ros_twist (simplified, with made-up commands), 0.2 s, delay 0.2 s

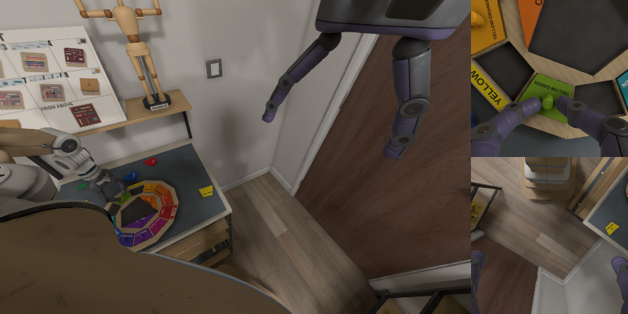R 283 24 530, 0 0 -100, 0 100 0, 126, tips 0 -74 146, 0 74 147. L 149 643 46, 5 -14 -99, -94 -35 0, 14, tips 0 14 146, 0 -16 147. Base. Camera 85 44 648, 61 33 -72, 48 -88 0

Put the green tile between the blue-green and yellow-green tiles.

right_twist: {linear: {x: -0.003, y: -0.002, z: 0.001}, angular: {x: 0.00, y: 0.00, z: 0.00}}
right_gripper: {position: 0.126}
right_thumb: {thumb_x: 0.000, thumb_y: 0.000, thumb_z: 0.000}
right_index: {index_x: 0.000, index_y: 0.000, index_z: 0.000}
left_twist: {linear: {x: -0.236, y: -0.008, z: 0.060}, angular: {x: 0.03, y: 0.01, z: 0.31}}
left_gripper: {position: 0.031}
left_thumb: {thumb_x: 0.000, thumb_y: 0.000, thumb_z: 0.000}
left_index: {index_x: 0.000, index_y: 0.005, index_z: 0.000}
cmd_vel: {linear: {x: 0.000, y: 0.000}, angular: {z: 0.00}}
